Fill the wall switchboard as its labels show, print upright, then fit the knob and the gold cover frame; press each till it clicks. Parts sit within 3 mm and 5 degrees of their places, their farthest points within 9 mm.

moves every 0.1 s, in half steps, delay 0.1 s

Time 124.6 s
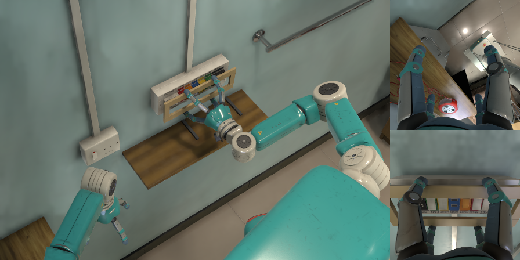C554 R519805500442496582444430457125t500430623i569500623m500568623r433500624e613793489 L458828405500600501568500574126t500573623i573500623m500427623r427500623e446769334

R495498509i446495498m502450499r549495499
R494498507t501531503i446495498m502451499r549495499
R494496507i446495498m502451499r549495499
R496496507i446495498m503451499r549495499
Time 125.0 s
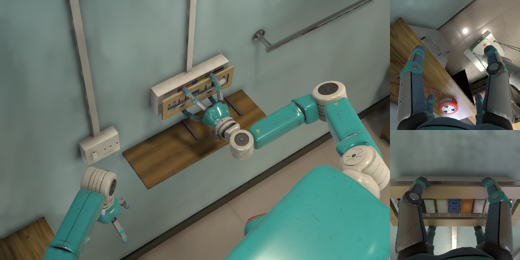C554 R517806502442496582444430457125t500430623i568500623m500568623r433500624e612793489 L458828405500600501568500574126t500573623i573500623m500427623r427500623e446769334

R498498506t501529504i446495499m503451500r549495500
R499498504i446495498m503451500r549495499
R496498505i446495498m503451500r549495499
R496496505t501531503i446495498m503451500r549495499
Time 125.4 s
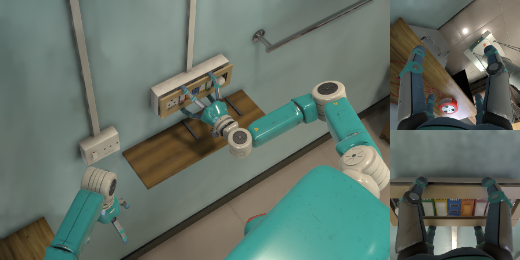C554 R516805504442496581444430457125t500430623i568500623m500568623r432500624e612793489 L458828405500600501568500574126t500573623i573500623m500427623r427500623e446769334

R496496507i446495498m503451500r549495499
R496496507i446495498m503452500r549494499
R496496507t501530503i446494498m503452500r549494499
R496496505i446494498m503452500r549494499
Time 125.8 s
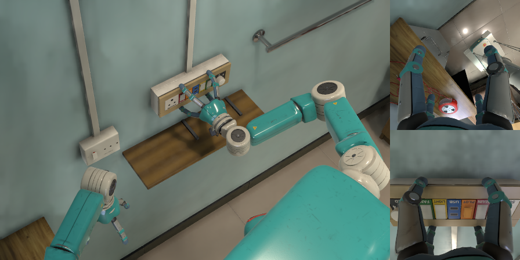C554 R515806505442496582444430457125t500430623i568500623m500568623r432500624e612793489 L458828405500600501568500574126t500573623i573500623m500427623r427500623e446769334

Ri446494498m503452500r548494499
Ri446494498m503452500r548494499
Ri446494498m503452500r548494499
Ri446494498m503452500r548494499
R496496507i446494498m503453500r548494499
R493496510i446494498m503453500r548494499
R491496516i446494498m503453500r548494499
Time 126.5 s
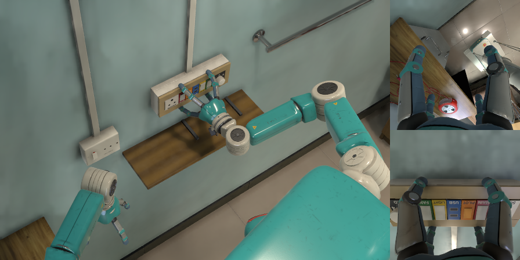C554 R515806506442497581444430457125t500430623i568500623m500568623r432500624e612793489 L458828405499600501568500574126t500573623i573500623m500427623r427500623e446769334

R488496519t501531504i446494498m503453501r548494500
R485496523t500528504i447500499m500447499r553500499
R482496526
hold
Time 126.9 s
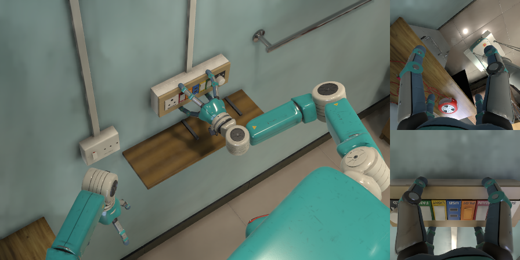C554 R515806506442496581444430457125t500430623i568500623m500568623r433500624e611793489 L459828405499600501568500574126t500573623i573500623m500427623r427500623e446769334

hold
hold
R481496528
R480496532e491488504
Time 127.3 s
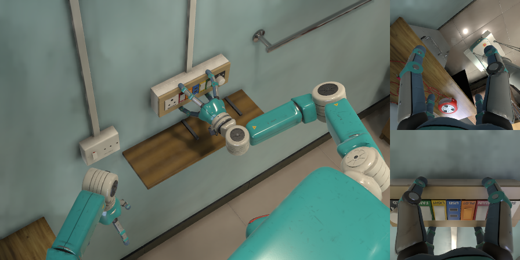C554 R515806506442496581444430457125t500430623i568500623m500568623r433500624e611793489 L459828405499600501568500574126t500573623i573500623m500427623r427500623e446769334

R478496533
R477496535
hold
hold
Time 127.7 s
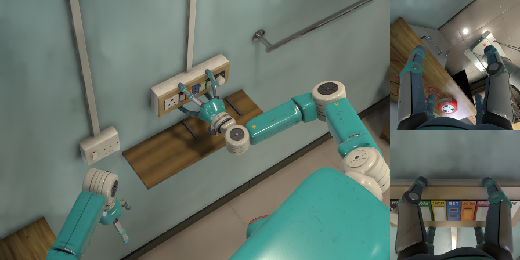C554 R515806506442496581444430457125t500430623i568500623m500568623r433500624e611792489 L459828404499600501568500574126t500573623i573500623m500427623r427500623e446769334

R488496519500500500500
R498496508
R502496501
R506496495
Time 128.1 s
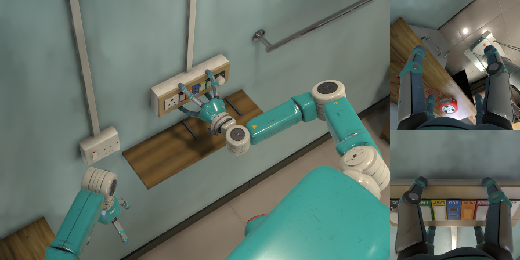C554 R515806506442497581444430457125t500430623i568500623m500568624r433500624e612792489 L458828405500600501568500574126t500573623i573500623m500427623r427500623e446769334

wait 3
R502496499t500514503i473500504m500473504r527500503
R500496500t500501500i500500501m500500501r500500501
Rt500499500i501500500m500501500r499500500
Rt500498500i502500500m500502500r498500500
Rt500497500i502500500m500502500r498500500
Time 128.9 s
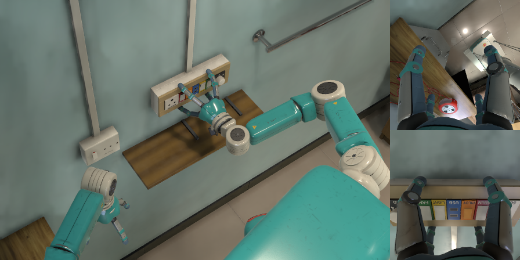C554 R515806506442496581444430457126t500427622i572500623m500572623r429500623e612793489 L458828405500600501568500574126t500573623i573500623m500427623r427500623e446769334

R502496499t500493497i507500497m500507497r493500497
R506496495t500484490i517500490m500517490r482500490
R510498488t500479484i524500483m500521486r478500486
R517498476t500486489i517500488m500515489r484500489
R522498467t500495495i507500494m500508494e508502500
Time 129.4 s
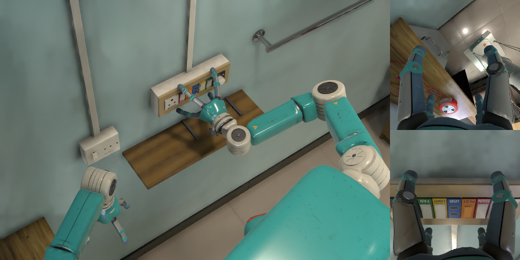C554 R516805504442496581444430457126t500409611i590500613m500588614r412500614e613793489 L458828405500600501568500574126t500573623i573500623m500427623r427500623e446769334

R527498464t500501501r498500498e508502500
R527496466t500501501
R521498471i501500500
R515496477
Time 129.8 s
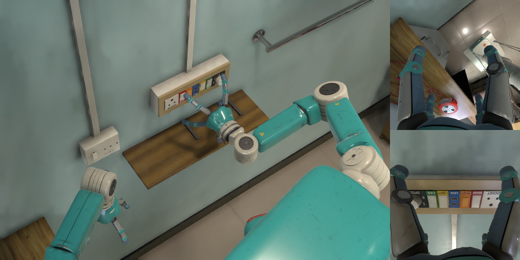C554 R521805497442497581444430457126t500408610i591500611m500593610r408500610e615794489 L458828405500600501568500574126t500573623i573500623m500427623r427500623e446769334

R508498486
R504498495
hold
hold
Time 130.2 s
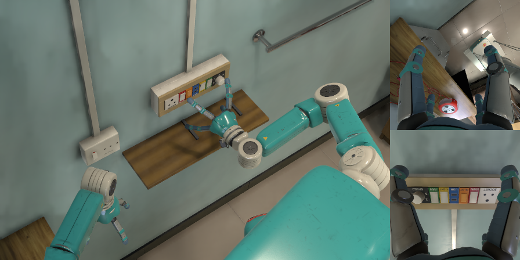C554 R523806495442496581444430457126t500408610i593500611m500593610r408500610e615795488 L458828405500600501568500574126t500573623i573500623m500427623r427500623e446769334

hold
hold
hold
hold
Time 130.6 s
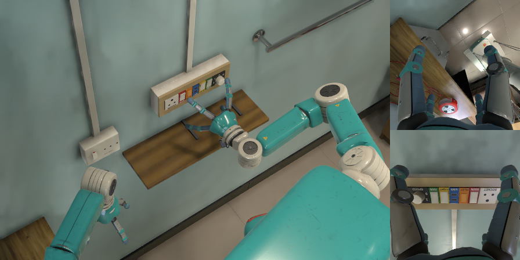C554 R523806495442496581444430457126t500408610i593500611m500593610r408500610e615795488 L458828405500600501568500574126t500573623i573500623m500427623r427500623e446769334

hold
hold
